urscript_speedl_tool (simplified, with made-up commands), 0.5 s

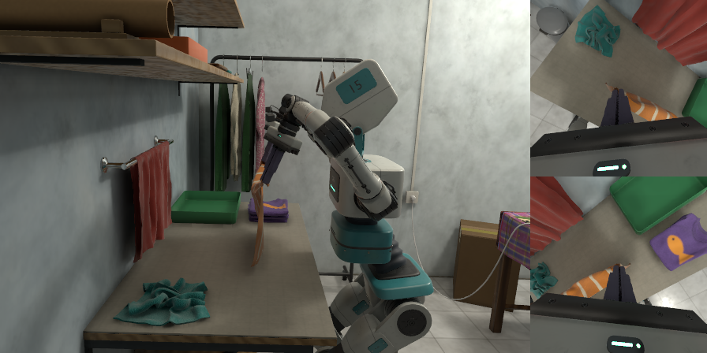R 10 288 1743, -37 93 0, 62 25 74, 2. L 9 290 1348, -38 93 0, -62 -25 75, 2. Base. Camera 1349, 1 20 98, 100 -3 0

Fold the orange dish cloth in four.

right: speedl(in_tool([-0.036, 0.034, -0.021, -0.03, -0.03, 0.00]), a=5)
right: rq_move(245)
left: speedl(in_tool([-0.035, -0.036, -0.021, 0.02, -0.04, 0.00]), a=5)
left: rq_move(255)
set_base([0.000, 0.000, 0.000])
